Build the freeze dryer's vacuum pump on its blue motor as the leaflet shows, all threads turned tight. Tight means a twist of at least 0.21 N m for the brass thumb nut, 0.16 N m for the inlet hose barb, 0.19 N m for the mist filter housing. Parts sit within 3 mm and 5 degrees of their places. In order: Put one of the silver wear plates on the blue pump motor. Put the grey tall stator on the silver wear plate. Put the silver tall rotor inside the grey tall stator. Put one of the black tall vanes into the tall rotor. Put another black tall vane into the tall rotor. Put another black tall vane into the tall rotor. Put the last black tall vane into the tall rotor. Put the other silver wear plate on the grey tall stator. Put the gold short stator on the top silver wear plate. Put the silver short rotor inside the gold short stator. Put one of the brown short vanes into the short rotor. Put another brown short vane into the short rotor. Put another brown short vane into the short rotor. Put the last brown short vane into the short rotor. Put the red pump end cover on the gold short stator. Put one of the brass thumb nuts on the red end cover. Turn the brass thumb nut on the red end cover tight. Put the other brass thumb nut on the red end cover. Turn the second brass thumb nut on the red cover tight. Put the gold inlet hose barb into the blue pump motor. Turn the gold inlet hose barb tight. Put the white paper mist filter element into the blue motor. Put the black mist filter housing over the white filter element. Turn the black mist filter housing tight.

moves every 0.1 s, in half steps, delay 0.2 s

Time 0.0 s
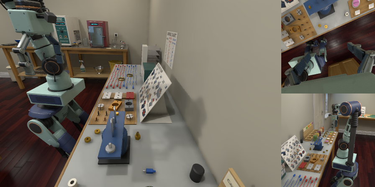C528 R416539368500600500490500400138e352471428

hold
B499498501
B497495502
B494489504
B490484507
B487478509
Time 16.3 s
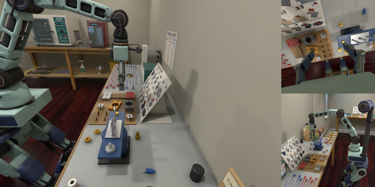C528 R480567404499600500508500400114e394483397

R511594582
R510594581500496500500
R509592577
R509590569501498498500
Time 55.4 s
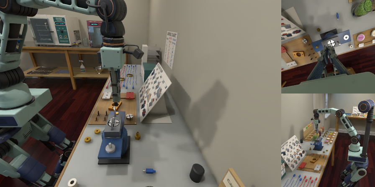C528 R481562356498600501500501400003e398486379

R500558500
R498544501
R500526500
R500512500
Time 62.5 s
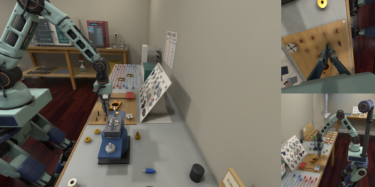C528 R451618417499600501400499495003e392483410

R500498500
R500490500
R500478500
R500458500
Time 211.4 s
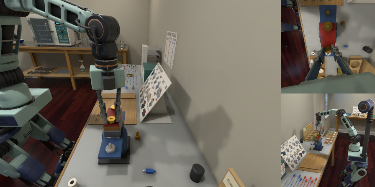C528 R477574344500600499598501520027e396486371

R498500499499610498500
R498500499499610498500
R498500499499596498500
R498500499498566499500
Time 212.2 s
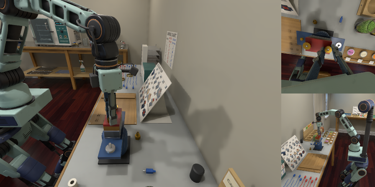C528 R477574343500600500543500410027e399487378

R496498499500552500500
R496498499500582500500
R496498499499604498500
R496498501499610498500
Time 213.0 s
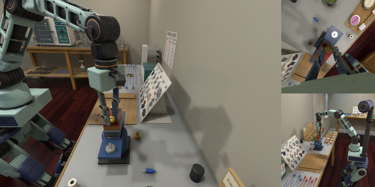C528 R477574343500600499430499428027e401488384

R498498501499612498500
R499498502499610498500
R499498502499610498500
R499498502499610496500
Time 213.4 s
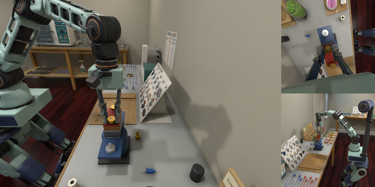C528 R477574343499600499400499505027e404490389

R499498502499610496500
R499498502499612496500
R501498502499612496500
R501498502499612496500e513516529
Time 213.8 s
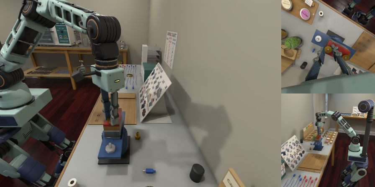C528 R477574343499600500437500578027e406492393

R501496502499586498500
R501496502498542499500
hold
hold
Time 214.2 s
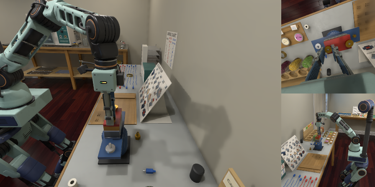C528 R477574343500600500502500600027e409495398

R500496500498498501510
hold
R500498500
R500502500500500500500
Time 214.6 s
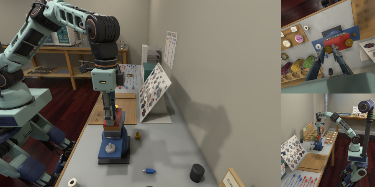C528 R477574343500600499503501600032e409495398

R500502500500492500500
R500500500500452500500
R499500498501412502500
R499500498501394502500
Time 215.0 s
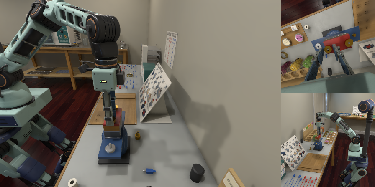C528 R477574343500600499496501600037e409495398

R500500500499388502500
R498500501499388502500
R500500500501388502500
R499500498501388502500
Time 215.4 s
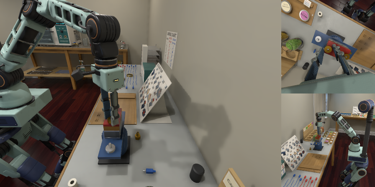C528 R477574343499600499425500567037e406492394

R500500500501390502500
R501500502501392502500
R500500500501390502500e491492486
R500500500501388502500
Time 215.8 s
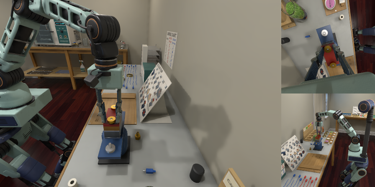C528 R477574343499600499401499488037e403489389

R500502500501388502500
R499502498500390500500
R500500500500388500500
R500498500501388502500
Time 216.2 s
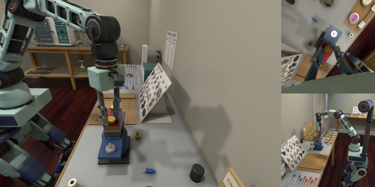C528 R477574343500600499443499418037e402488385

R500500500499390502500
R500502500499390502500
R500500500501390502500
R500500500501388502500
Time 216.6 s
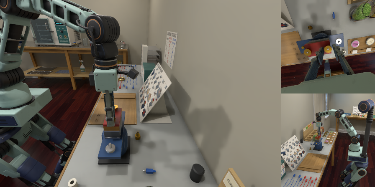C528 R477574343500600499523499403037e399487380

R500500500501390502500
R500500500501388502500
R500500500500388500500
R500500500500390500500
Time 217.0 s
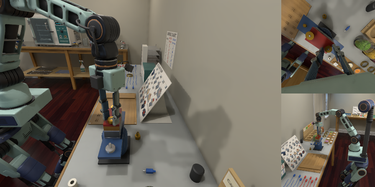C528 R477574343499600499589500453037e397486375

R500500500501388502500
R500500500501388502500e496502487
R500500500501396502481
R501500502500436500500
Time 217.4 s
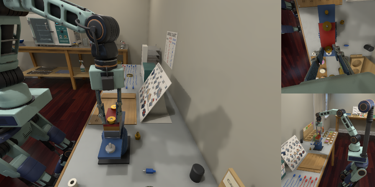C528 R477574343499600499594501535037e396486371

R499502498500478500500
hold
R499502498500508500500
R499502498500548500500
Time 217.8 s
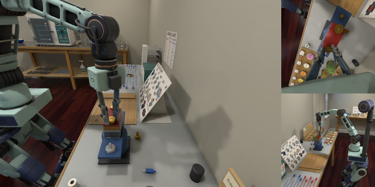C528 R477574343500600499573501569027e395486369

R499502498500590500500
R499500498499610498500
R498500499499612498500
R498500499499614498500
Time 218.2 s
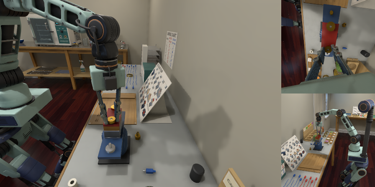C528 R477574343499600499595501531027e396486371

R498500499499614498500
R498500499499614498500
R498500499499612498500
R498500499498610499500
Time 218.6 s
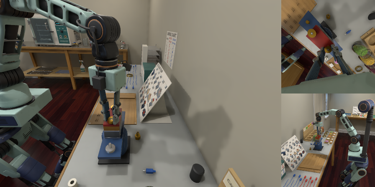C528 R477574343499600500586500448027e397486375

R498500499498610499500
R498500499498612499500
R496500499498614499500
R496500501499612498500
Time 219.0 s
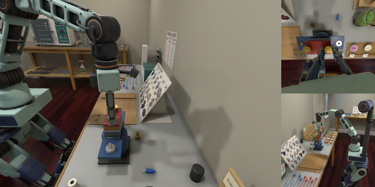C528 R477574343500600500519500402027e399487379

R496500501499612498500e511504528
R498500501500612500500
R498500501500612500500
R498498501499612498500
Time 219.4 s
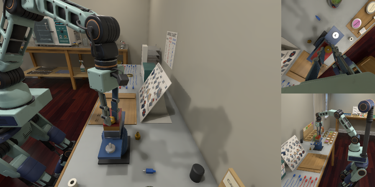C528 R477574343500600499439500421027e401487383

R498498501499610498500
R498498501499612498500
R498498501499612498500
R499498502499612496500
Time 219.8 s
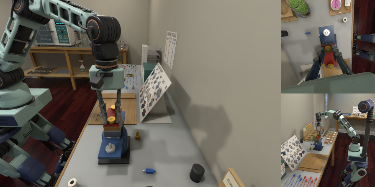C528 R477574343499600499400499493027e403489388

R499498502499612496500
R499498502499610496500
R499498502499612496500e513514529
R501498502499610498500
